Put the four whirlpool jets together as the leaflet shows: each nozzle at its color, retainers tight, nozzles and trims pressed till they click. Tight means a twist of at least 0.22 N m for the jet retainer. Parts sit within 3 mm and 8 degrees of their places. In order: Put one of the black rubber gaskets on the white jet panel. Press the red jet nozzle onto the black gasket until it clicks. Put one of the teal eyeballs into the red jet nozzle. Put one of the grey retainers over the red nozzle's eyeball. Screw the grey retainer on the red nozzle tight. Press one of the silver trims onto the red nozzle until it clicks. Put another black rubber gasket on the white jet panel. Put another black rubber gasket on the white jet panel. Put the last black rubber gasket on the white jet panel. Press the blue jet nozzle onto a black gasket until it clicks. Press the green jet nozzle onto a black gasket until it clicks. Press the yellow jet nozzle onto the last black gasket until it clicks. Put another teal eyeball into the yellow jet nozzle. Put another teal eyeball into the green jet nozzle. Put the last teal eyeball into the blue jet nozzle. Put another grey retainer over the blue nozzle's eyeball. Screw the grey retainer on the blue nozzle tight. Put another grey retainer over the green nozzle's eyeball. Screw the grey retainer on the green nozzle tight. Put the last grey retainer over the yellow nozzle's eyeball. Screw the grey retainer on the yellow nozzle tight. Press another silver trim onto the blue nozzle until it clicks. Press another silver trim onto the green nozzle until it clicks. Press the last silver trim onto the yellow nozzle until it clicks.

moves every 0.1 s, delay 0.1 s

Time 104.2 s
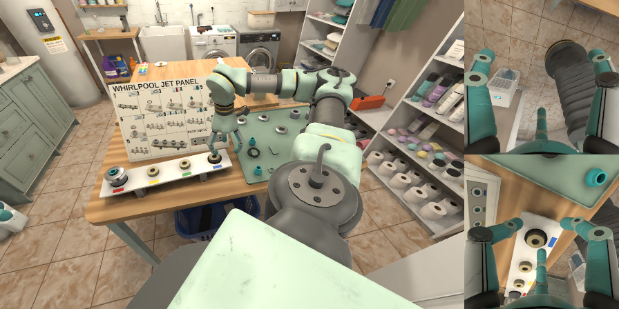C545 R500611372500600500511500401066t500459646i535520646m465520646e569553356 L391574268500600500551500586142t500582647i571459647m429459647e384523198 E441545

R566498521e545501472
R566499520e541501471
R566500521e537500470
R566501520e533500472
R566502521
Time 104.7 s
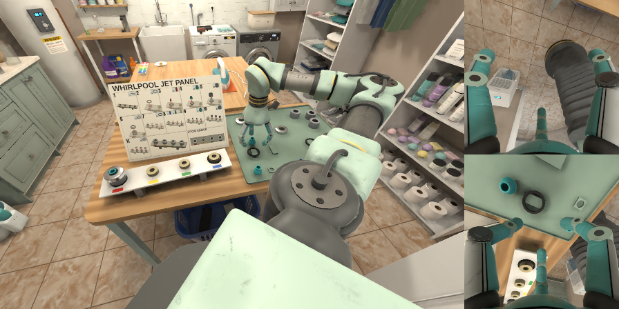C545 R524611380500600500511500401066t500459646i535520646m465520646e584552346 L391574268500600500551500586142t500582647i571459647m429459647e384523198 E441545

R566503521
R566504521
R566505520
R566505521e515498482
R566506521e511499486
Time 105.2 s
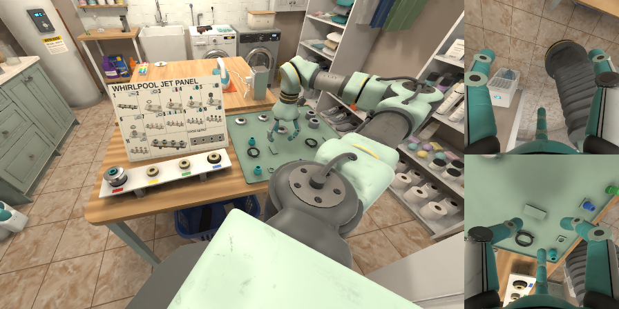C545 R551613389500600500511500401066t500459646i535520646m465520646e595551335 L390574268500600500551500586142t500582647i571459647m429459647e383523198 E441545

R566507521e507500491
R566509521e504501495
R564509520
R561509519
R552508515
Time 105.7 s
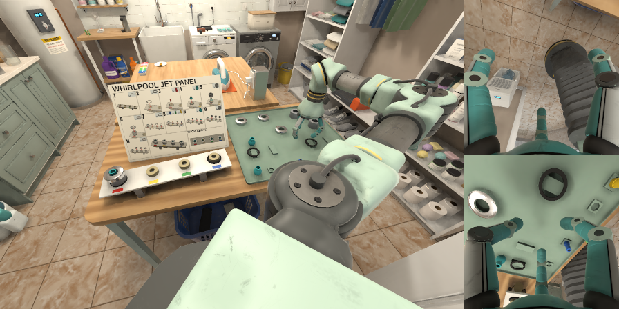C545 R577617398499600500511500401066t500459646i535520646m465520646e598551331 L390574268500600500551500586142t500582647i571459647m429459647e383523198 E441545

R540506512
R526503507
hold
R506499500
hold
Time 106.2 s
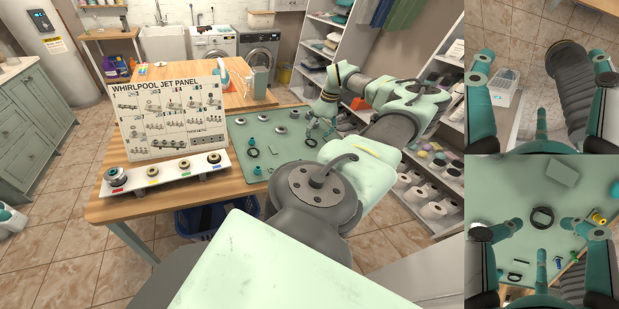C545 R590620402500600500511500401066t500459646i535520646m465520646e597551332 L390574268500600500551500586142t500582647i571459647m429459647e383524198 E441545

hold
hold
R500511499
R500523499
R500532499e496518505 Le501500502
R501533499t500504500i497498500m503498500e496520504
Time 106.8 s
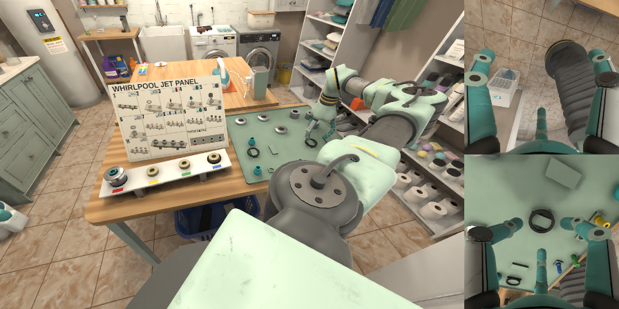C545 R591626402500600500511500401066t500459646i535520646m465520646e596554333 L390574268500600500551500586142t500582647i571459647m429459647e383523198 E441545

R501526499t500505500i496498500m504498500
R500517499t500505500i496498500m504498500
R500509498t500505500i496498500m504498500
R500505498t500505500i496498500m504498500
Rt500505500i496498500m504498500
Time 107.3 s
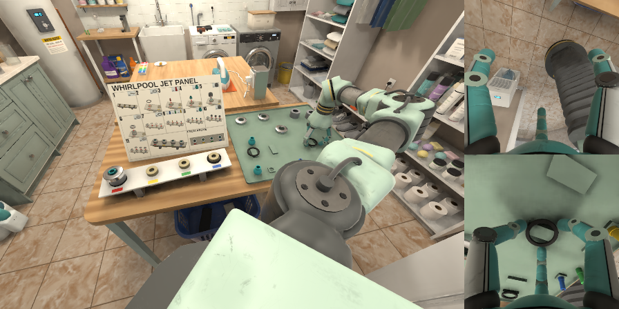C545 R591633402500600500511500401054t500466646i531518646m469518646e596558333 L390573268500600500551500586142t500582647i571459647m429459647e383523198 E441545

Rt500499500i496498500m504498500
Rt500502499m502498499
Rt500508497i491495497m508495497
Rt500513496i486492495m514492495
Rt500514496i484491494m516491495
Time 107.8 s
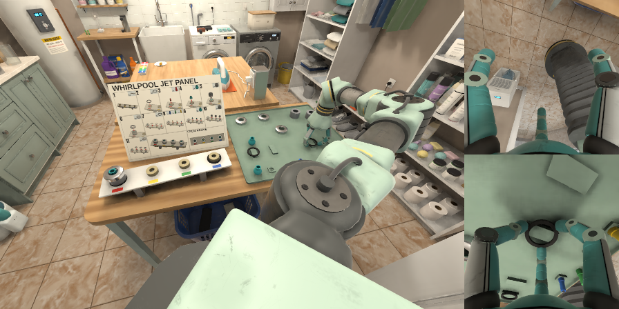C545 R591633402500600500511500401049t500468646i528516646m472516646e596558334 L390574268500600500551500586142t500582647i571459647m429459647e383523198 E441545

R500493498
R500483498
R494472496m515491494
R482462493
R466462487
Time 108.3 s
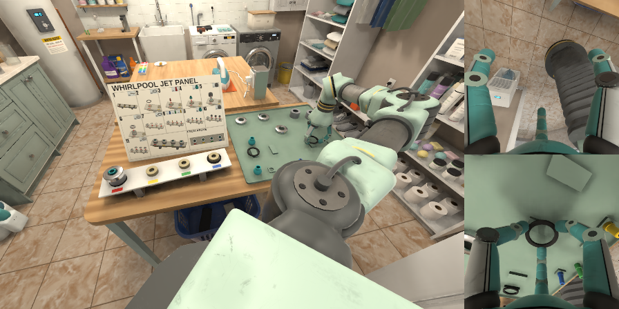C545 R590628402500600500511500401047t500469646i528516646m472516646e596556333 L390573268500600500551500586142t500582647i571459647m429459647e383523198 E441545

R451469482e504490496
R440478478e501495498
R435483477e498500503
R433485476
R432486475
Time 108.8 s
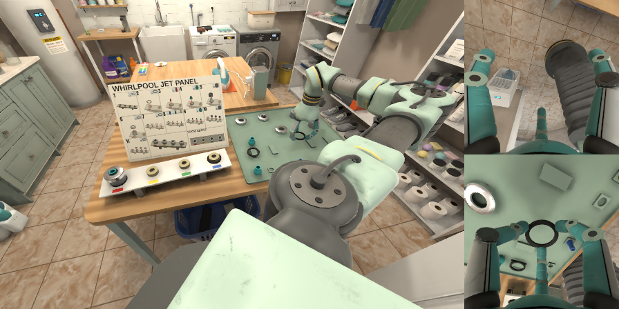C545 R569618395500600500511500401047t500469646i528516646m472516646e598552331 L390574268500600500551500586142t500582647i571459647m429459647e383523198 E441545

R432487475
R432488475
R432488475e479504525
R432489475
R432490475
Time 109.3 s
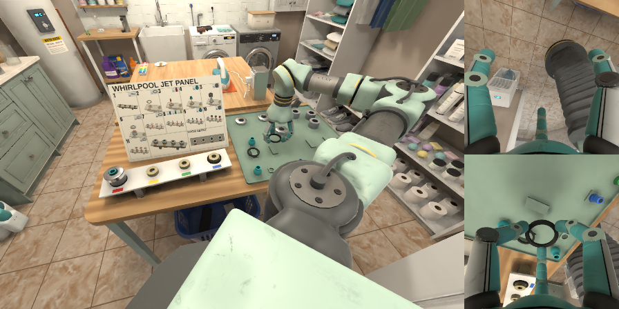C545 R541614386501600500511500401047t500469646i528516646m472516646e593552337 L390574268500600500551500586142t500582647i571459647m429459647e383523198 E441545

R432490475
R431491475
R431492475
R431493475
R432495475
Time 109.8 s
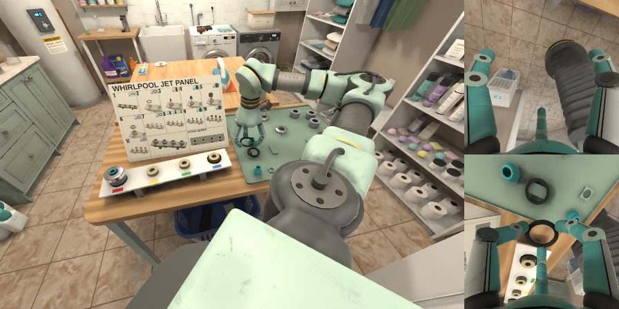C545 R513611376500600500511500401047t500469646i528516646m472516646e580553349 L390574268500600500551500586142t500582647i571459647m429459647e384523198 E441545

R432498475
R431500475
R431502475
R431503474e432500523 Le500501503
R433505475e431500518
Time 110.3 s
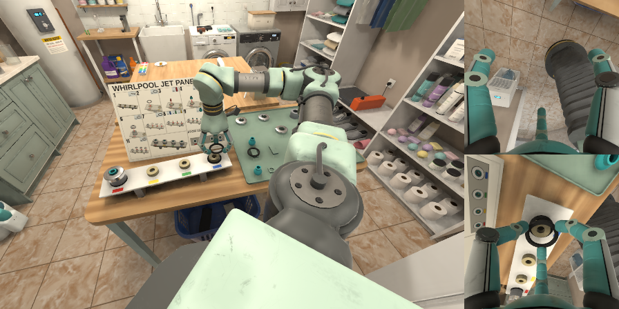C545 R485611367501600500511500401047t500469646i528516646m472516646e557553362 L391574268500600500551500586142t500582647i571459647m429459647e384523198 E441545

R435507476
R444508479
R456508483
R472505488
R486502493
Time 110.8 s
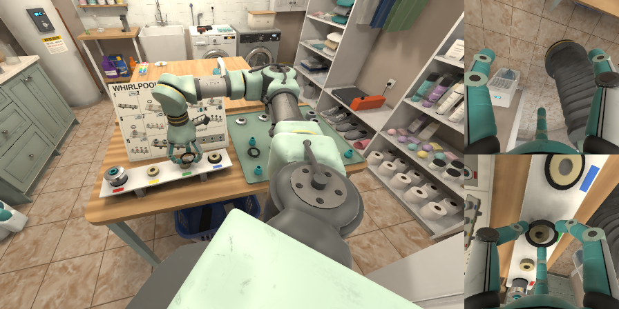C545 R461614359500600500511500401047t500469646i528516646m472516646e533554367 L391574268500600500551500586142t500582647i571459647m429459647e384523198 E441545

hold
hold
hold
hold
R500499499
R499501499
